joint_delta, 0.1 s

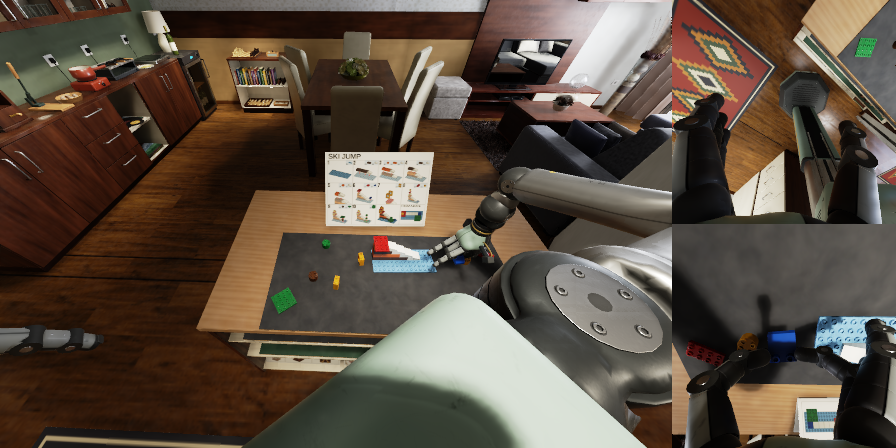R joints 89 108 -111 102 -67 -4 21, 251 -623 83, 2 1 -100, 46 89 2, 25, tips 0 -24 130, 23 91 138, 0 19 131, -23 95 136. L joints -10 135 41 136 -66 46 -103, 350 249 418, 0 0 -100, 0 -100 0, 126, tips 0 76 145, 23 -74 147, 0 -74 147, -23 -74 147. Torso joints 815. Base. Head -33 48. Camera 118 -44 720, 56 -36 -74, -54 -84 0

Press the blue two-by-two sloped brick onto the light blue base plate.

R556481464494480493699486t500511494i500499501m500484492r500501499 L496498499504503493504500 T504 B500500500 E500500
